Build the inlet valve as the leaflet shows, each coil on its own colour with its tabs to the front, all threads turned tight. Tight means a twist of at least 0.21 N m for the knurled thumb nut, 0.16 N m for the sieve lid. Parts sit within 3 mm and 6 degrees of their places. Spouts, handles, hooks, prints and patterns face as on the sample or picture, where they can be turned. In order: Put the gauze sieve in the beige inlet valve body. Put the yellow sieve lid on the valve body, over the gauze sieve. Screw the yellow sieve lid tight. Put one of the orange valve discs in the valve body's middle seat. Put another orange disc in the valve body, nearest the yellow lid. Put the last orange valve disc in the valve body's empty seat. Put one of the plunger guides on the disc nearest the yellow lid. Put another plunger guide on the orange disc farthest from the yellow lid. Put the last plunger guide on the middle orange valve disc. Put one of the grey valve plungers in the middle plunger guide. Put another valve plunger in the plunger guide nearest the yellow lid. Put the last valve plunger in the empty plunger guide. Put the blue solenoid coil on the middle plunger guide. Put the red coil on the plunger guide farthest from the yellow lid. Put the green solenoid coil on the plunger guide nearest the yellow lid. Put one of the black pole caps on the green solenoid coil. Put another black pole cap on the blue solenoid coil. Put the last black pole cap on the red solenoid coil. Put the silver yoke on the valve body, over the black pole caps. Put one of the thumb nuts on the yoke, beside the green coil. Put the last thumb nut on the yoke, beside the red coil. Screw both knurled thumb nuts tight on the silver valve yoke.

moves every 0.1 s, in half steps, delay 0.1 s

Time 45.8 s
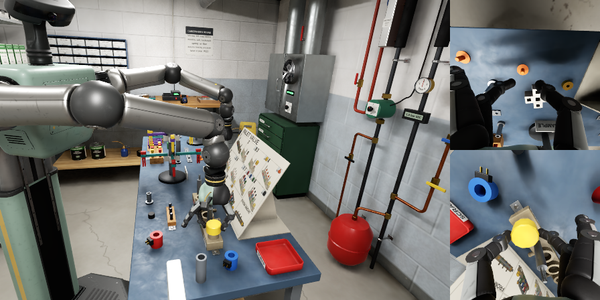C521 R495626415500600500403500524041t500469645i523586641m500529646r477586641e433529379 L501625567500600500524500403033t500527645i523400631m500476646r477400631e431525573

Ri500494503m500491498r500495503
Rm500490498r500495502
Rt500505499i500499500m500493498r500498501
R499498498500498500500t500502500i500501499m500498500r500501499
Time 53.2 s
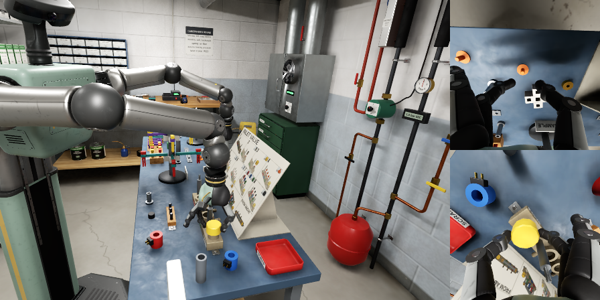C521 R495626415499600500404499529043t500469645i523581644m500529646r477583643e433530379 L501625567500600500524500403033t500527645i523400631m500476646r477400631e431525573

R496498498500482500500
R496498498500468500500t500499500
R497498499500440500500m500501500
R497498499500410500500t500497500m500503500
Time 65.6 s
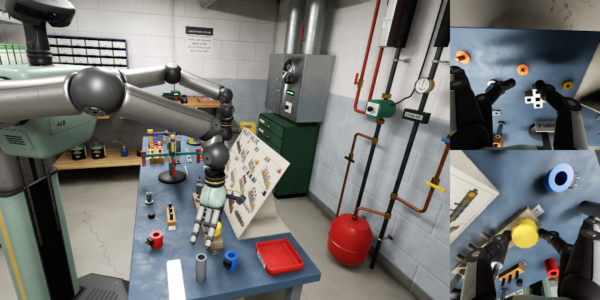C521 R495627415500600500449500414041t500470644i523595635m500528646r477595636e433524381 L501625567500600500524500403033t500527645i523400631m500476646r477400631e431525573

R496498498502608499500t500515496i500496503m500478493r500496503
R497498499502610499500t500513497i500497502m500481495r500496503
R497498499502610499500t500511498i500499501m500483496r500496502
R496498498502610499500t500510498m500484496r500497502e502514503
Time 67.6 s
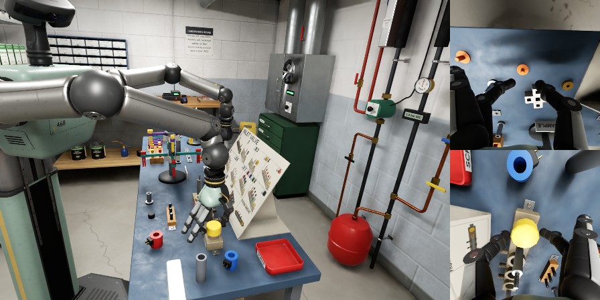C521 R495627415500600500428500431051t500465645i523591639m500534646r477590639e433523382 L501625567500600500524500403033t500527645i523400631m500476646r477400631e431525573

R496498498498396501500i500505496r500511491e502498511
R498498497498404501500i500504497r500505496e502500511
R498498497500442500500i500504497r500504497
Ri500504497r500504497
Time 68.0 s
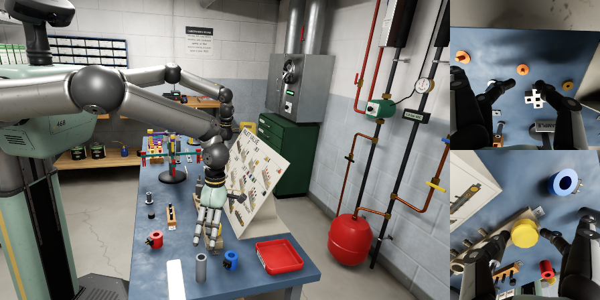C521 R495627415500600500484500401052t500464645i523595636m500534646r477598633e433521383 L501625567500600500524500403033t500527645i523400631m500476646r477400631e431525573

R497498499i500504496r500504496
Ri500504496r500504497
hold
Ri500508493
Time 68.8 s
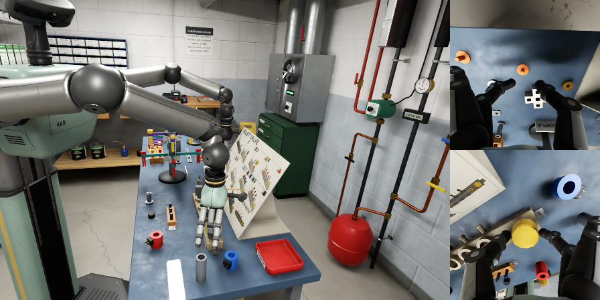C521 R495627415500600500484500401046t500468645i523601631m500531647r477602629e433521383 L501625567500600500524500403033t500527645i523400631m500476646r477400631e431525573

R497500499500534500500t500512497i500499501m500481495r500496503
R497500499502574499500t500521494i500496504m500469489r500494505
R497498499502600499500t500520494i500493506m500470489r500494505
R496498498502608499500i500492506m500472491r500494505
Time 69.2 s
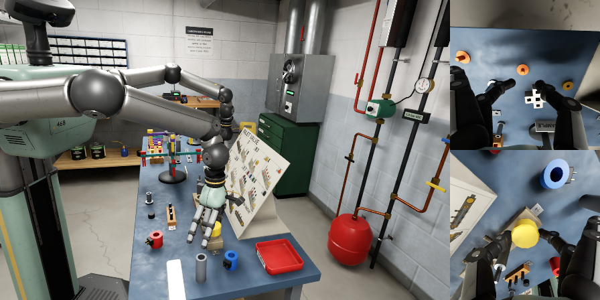C521 R495627415500600500448500414041t500470644i523599633m500529646r477598633e433524381 L501625567500600500524500403033t500527645i523400631m500476646r477400631e431525573

R496498498502608499500t500515496i500494505m500476493r500494505
R497498499500610500500t500513497i500494504m500480495r500493505
R497498499500608500500t500511498i500494504m500483496r500493504e503516505
R497498499502608499500t500510498m500484496r500495504e502510503
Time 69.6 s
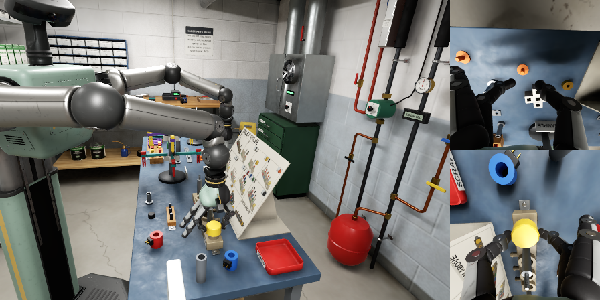C521 R495627415500600500402500480041t500470645i523591639m500529646r477591638e433530379 L501625567500600500524500403033t500527645i523400631m500476646r477400631e431525573

R496498498502584499500t500509498i500495503m500486497r500494504e501502506
R496498498502542499500t500508498m500487497r500494504
Rt500507498i500497502m500488497r500497501
Ri500497501m500489498
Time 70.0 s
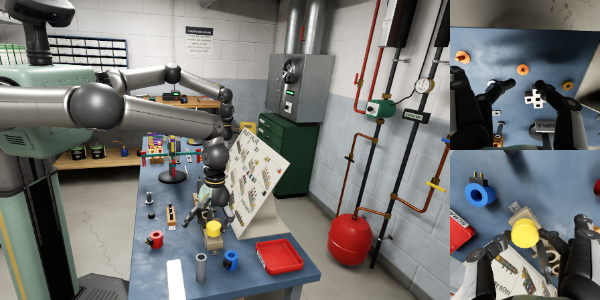C521 R495627415500600500404500529042t500470645i523585642m500529646r477583643e433530379 L501625567500600500524500403033t500527645i523400631m500476646r477400631e431525573

Rr500500499
R497498499t500504499i500499500m500494499r500500501
R497498499500498500500t500501500i500502499m500499500
R497498499500490500500t500499500m500501500r500499501
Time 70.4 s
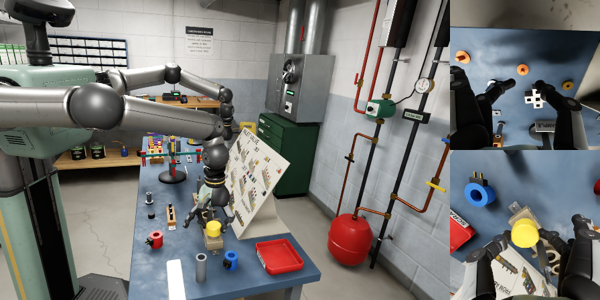C521 R495627415500600500404500528043t500469645i523584643m500529647r477585643e433530379 L501625567500600500524500403033t500527645i523400631m500476646r477400631e431525573

R497498499500478500500
R497500499499454498500t500499500i500501500m500501500r500502499
R496500498499422498500t500499500m500501500r500503498
R496498498498402501500t500496500m500503500r500505497
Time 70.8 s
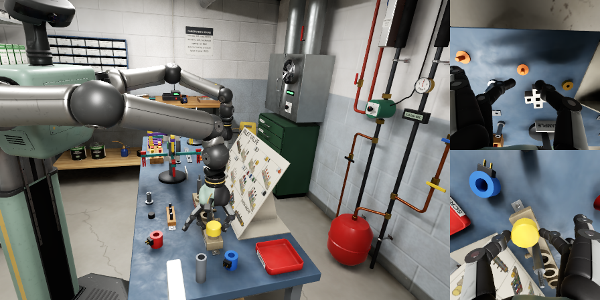C521 R495627415500600500400500502046t500467645i523586642m500531647r477581645e433529379 L501625567500600500524500403033t500527645i523400631m500476646r477400631e431525573

R496498498498398501500
R497498499500398500500t500497500i500501500
R496498498500396500500i500507495r500509494
R498496497500396500500i500507495r500515490e501490513
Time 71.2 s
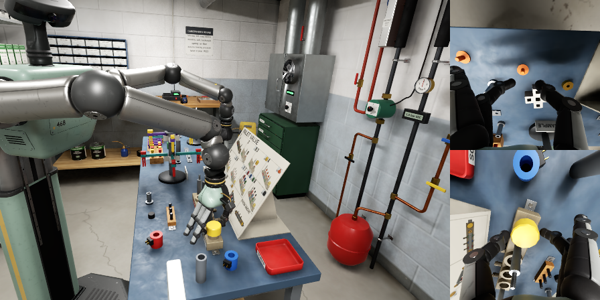C521 R495627415500600500428500431052t500464645i523587641m500534647r477582644e433524382 L501625567500600500524500403033t500527645i523400631m500476646r477400631e431525573

R496498498500398500500i500507495r500516489e503502508
R497498499500422500500i500514489r500512491e502508503
R497498499500462500500i500512490r500505496
Ri500509493r500505495
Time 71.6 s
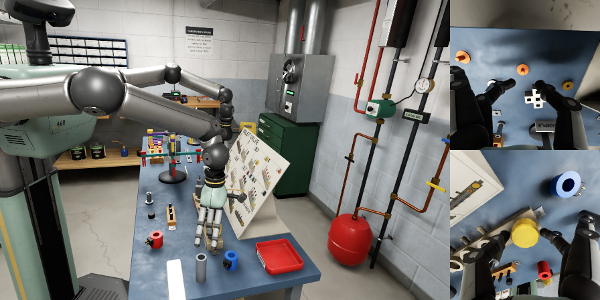C521 R495627415500600500485500401052t500464645i523597634m500534647r477597634e433523382 L501625567500600500524500403033t500527645i523400631m500476646r477400631e431525573

Ri500507494r500506495
Ri500503498
Rt500504500i500503497m500497500
R498500497t500505500m500495500
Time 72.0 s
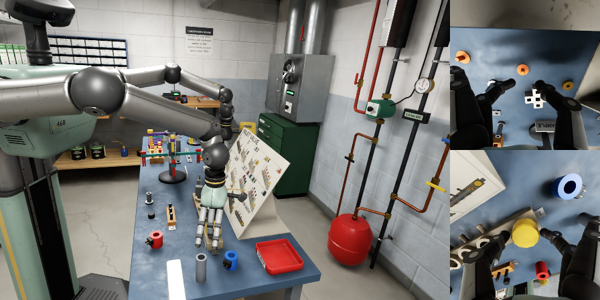C521 R495627415500600500486500401052t500464645i523601631m500534647r477603629e433522382 L501625567500600500524500403033t500527645i523400631m500476646r477400631e431525573

R498500497499504498500t500505500i500502498
R496498498499508498500t500504499i500501499m500495499
R496498498500534500500t500513497i500496503m500481495r500497502
R496498498502574499500t500521493i500494505m500468488r500494505
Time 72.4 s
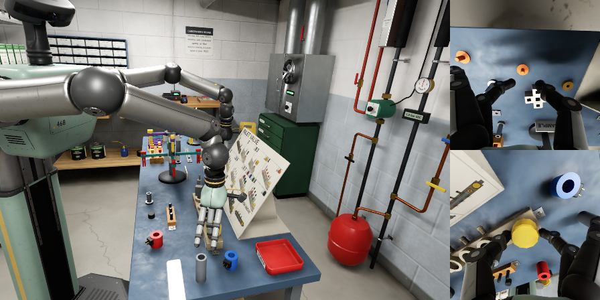C521 R495627415500600500474500403043t500469645i523601630m500529646r477602630e433523382 L501625567500600500524500403033t500527645i523400631m500476646r477400631e431525573

R496500498502600499500t500521493i500494505m500468488r500494505
R497498499502608499500t500519494i500494505m500472490r500494505
R497498499502610499500t500516496i500494505m500476493r500494505
R497498499502608499500t500514497i500493505m500478494r500493505
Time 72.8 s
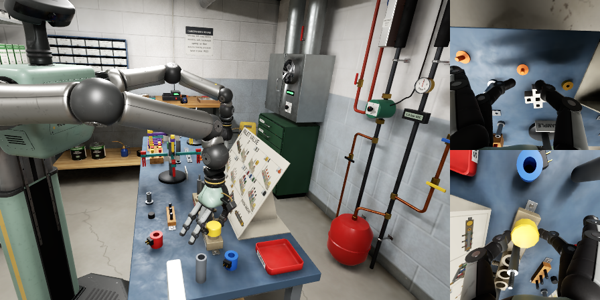C521 R495627415501600500418500443041t500470644i523595635m500528646r477596635e433528380 L501625567500600500524500403033t500527645i523400631m500476646r477400631e431525573

R496498498502608499500t500513497i500493504m500480495r500493505e503514508
R496498498502608499500t500512497i500494504m500482495e502498511
R497498499502584499500t500511498i500493504m500483496r500495503
R497498499502540499500t500510498i500493504m500484496r500497502
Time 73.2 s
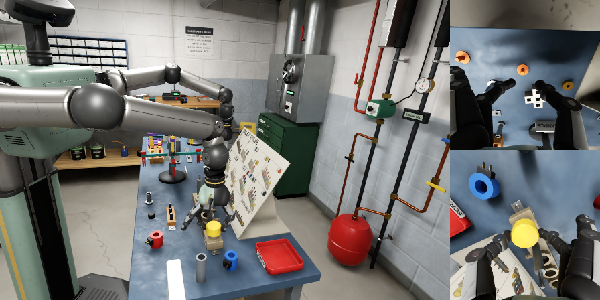C521 R495627415500600500402500518041t500470645i523588640m500529646r477589640e433530379 L501625567500600500524500403033t500527645i523400631m500476646r477400631e431525573

Ri500496502m500485496
R496498498500500500500t500510498i500497501m500486497r500498501
Rt500509498i500497501r500499500
Rt500505499i500499500m500493499
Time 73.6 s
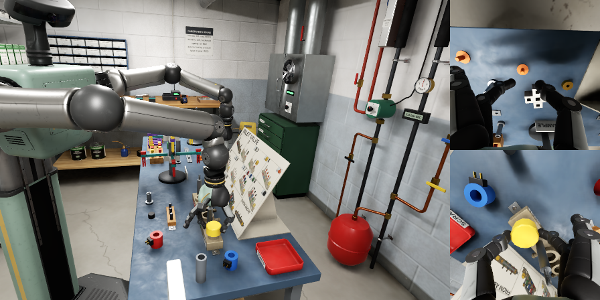C521 R495627415500600500404500528042t500469645i523581644m500529646r477585642e433531379 L501625567500600500524500403033t500527645i523400631m500476646r477400631e431525573

R497498499500498500500t500501500i500502500m500499500r500502499
R497498499500490500500t500499500m500501500
R497500499500478500500
R496500498500456500500t500499500i500499500
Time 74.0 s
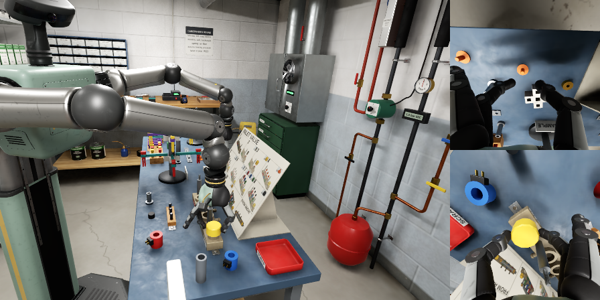C521 R495627415500600500402500520045t500468645i523583643m500531647r477587641e433531379 L501625567500600500524500403033t500527645i523400631m500476646r477400631e431525573

R496498498500430500500t500499500i500500499m500501500e501482513
R497498499499414498500t500496500i500500499m500503500
R499498498499410498500
R496498498500410500500t500497500i500501499r500501500
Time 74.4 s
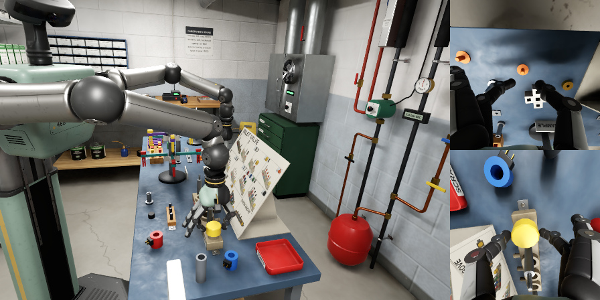C521 R495627415500600500405500470049t500466645i523582643m500532647r477587641e433527380 L501625567500600500524500403033t500527645i523400631m500476646r477400631e431525573

R499498498500410500500t500499500i500510494r500508495
R497498499500410500500i500515491m500501500
R496498498500408500500i500516490e502496511
R496498498500430500500i500511492r500511491
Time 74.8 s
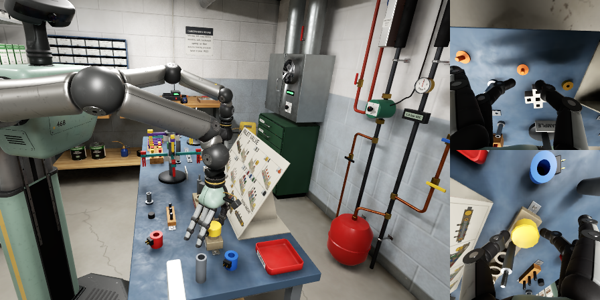C521 R495627415500600500446500416052t500464645i523594636m500534646r477592638e433522382 L501625567500600500524500403033t500527645i523400631m500476646r477400631e431525573

R496498498500468500500i500506495
Rr500508493
Rr500504497
Ri500501499r500504496
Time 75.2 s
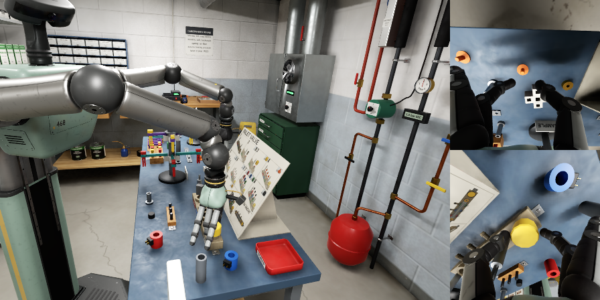C521 R494627415500600500467500406052t500464645i523602630m500534646r477599633e433522382 L501625567500600500524500403033t500527645i523400631m500476646r477400631e431525573

Rt500504500i500501499m500497500
R498500497500504500500t500507500m500493500
R498500497500506500500t500510500m500490500
R497498499500508500500t500505499i500501499m500493499r500500501
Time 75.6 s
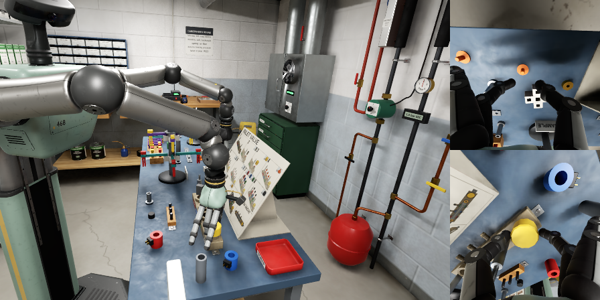C521 R495627415500600500465500406043t500469645i523601630m500530647r477602629e433522382 L501625567500600500524500403033t500527645i523400631m500476646r477400631e431525573

R497498499499508498500t500515496i500499501m500478493r500497503
R496498498500506500500t500526490i500496503m500460482r500494505
R496498498500520500500t500533485i500493505m500452473r500494505
R497498499500542500500i500493505m500453474r500494505
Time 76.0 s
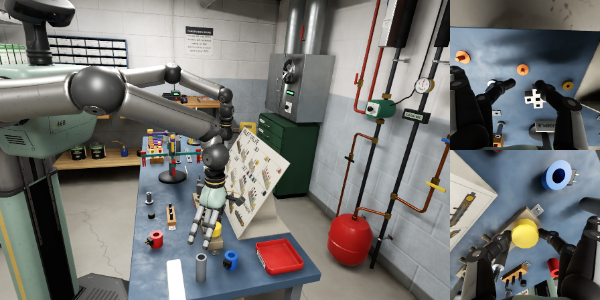C521 R495627415500600500459500409040t500470645i523598633m500528646r477599632e433522382 L501625567500600500524500403033t500527645i523400631m500476646r477400631e431525573

R497496499502554499500t500535485i500494505m500451473r500494505
R496496498502558499500i500493504r500493505
R496496498502546499500t500534486i500493504r500493505
R496496498500522500500i500494504
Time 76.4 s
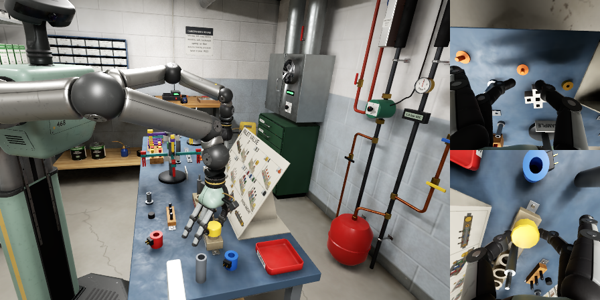C521 R495627415500600500427500431039t500471644i523590639m500528646r477591638e433525381 L501625567500600500524500403033t500527645i523400631m500476646r477400631e431525573

R496496498500506500500i500493504r500495503
hold
hold
Ri500496502r500497501
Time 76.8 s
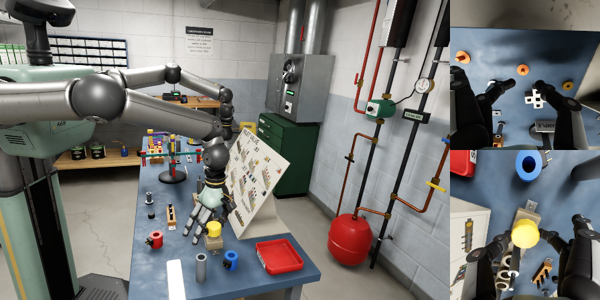C521 R495627415500600500424500435039t500471644i523582643m500528646r477586642e433526381 L501625567500600500524500403033t500527645i523400631m500476646r477400631e431525573

hold
Ri500497501r500497502
R496494498r500495502
hold
Ri500499500r500498501
Rr500498501
R496494498502508499500
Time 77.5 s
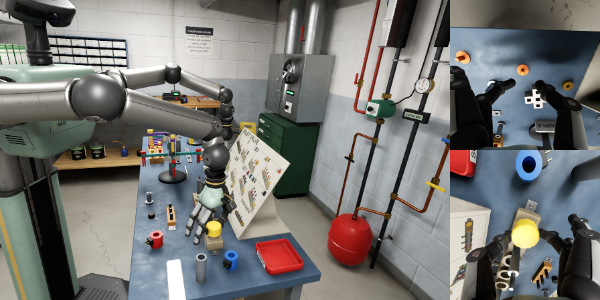C521 R495627415500600500424500435039t500471644i523578645m500528646r477580644e433526381 L501625567500600500524500403033t500527645i523400631m500476646r477400631e431525573

R496496498502540499500
R496496498502568499500
R496494498499552498500
hold
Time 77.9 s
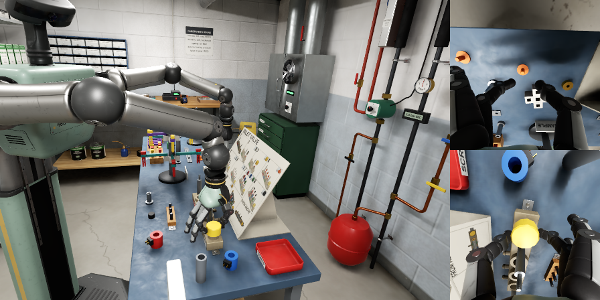C521 R495627415500600500409500458039t500471644i523577645m500528646r477578645e433528380 L501625567500600500524500403033t500527645i523400631m500476646r477400631e431525573

hold
R496494498502502499500
hold
R496496498502504499500
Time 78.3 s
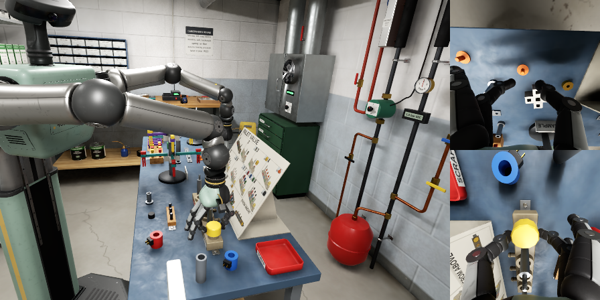C521 R495627415500600500406500465039t500471644i523577645m500528646r477578645e433528380 L501625567500600500524500403033t500527645i523400631m500476646r477400631e431525573

R496494498500514500500
R496494498500522500500
R496496498501518497500
R496496498501510497500
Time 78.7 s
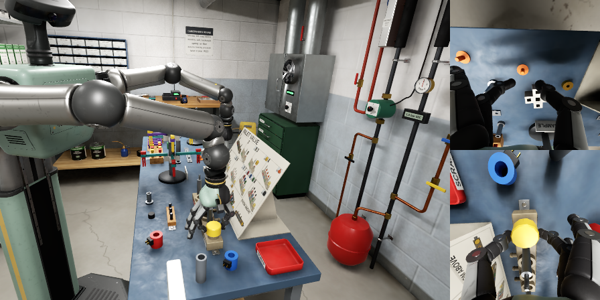C521 R495627415500600500404500473039t500471644i523577645m500528646r477578645e433529379 L501625567500600500524500403033t500527645i523400631m500476646r477400631e431525573

hold
hold
R498494497t500527490m500461482 L495508503t500499500i500497498m500501500r500497498
Rt500509498m500485497 L493522507t500495500m500504500
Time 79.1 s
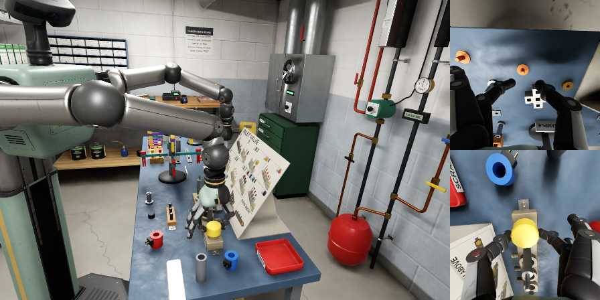C521 R495627415500600500404500473039t500471644i523577645m500528646r477578645e433529380 L501625567500600500524500403033t500527645i523400631m500476646r477400631e431525573

R498492497t500499500m500500501 L493538504e508534497
Rm500501500 L496548500t500495500m500504500e510540496
L496546500t500495500m500504500e510534496
Rt500500499m500500499 L497532499t500495500m500504500
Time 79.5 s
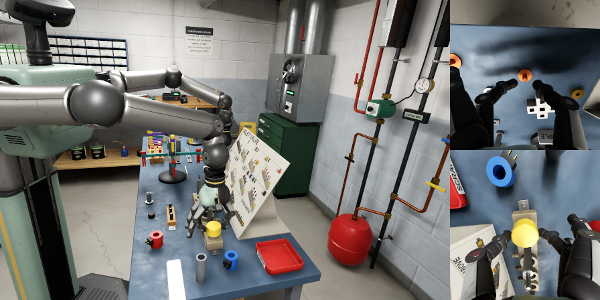C521 R495627415500600500403500475044t500468645i523577645m500530647r477578645e433529379 L500635568500600500524500403024t500522645i523398629m500480646r477398629e432531573

R494496499t500498499i500502499m500502499r500502499 L499514498t500495500m500504500
R494496499t500493500i500509495m500506500r500509495 L499502498t500495500m500504500
R496494498t500490500i500514493m500509500r500514492 Lt500495500m500504500
R497490499t500492500i500518490m500506500r500514492 Lt500495500m500504500
